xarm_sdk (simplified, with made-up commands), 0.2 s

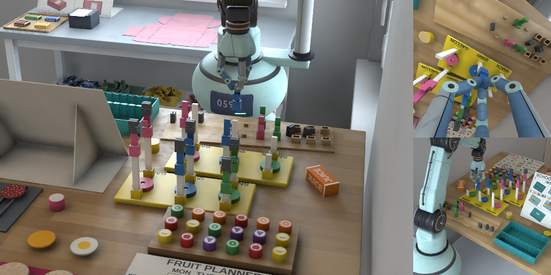R 465 82 213, 0 1 -100, 3 100 1, 5, tips 0 -10 145, 10 5 146, -9 5 146. Base. Camera 1990 338 862, -87 -19 -46, -22 98 1
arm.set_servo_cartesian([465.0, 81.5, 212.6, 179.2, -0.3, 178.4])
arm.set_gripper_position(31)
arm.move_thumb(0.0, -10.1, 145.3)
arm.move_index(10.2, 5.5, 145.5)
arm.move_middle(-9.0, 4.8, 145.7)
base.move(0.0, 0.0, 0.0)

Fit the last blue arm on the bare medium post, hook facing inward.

arm.set_servo_cartesian([479.9, 79.7, 212.6, 179.3, -0.1, 177.6])
arm.set_gripper_position(0)
arm.move_thumb(0.0, -2.1, 141.3)
arm.move_index(-1.4, -0.3, 139.3)
arm.move_middle(3.3, -2.1, 138.6)
base.move(-0.1, 0.1, 0.0)
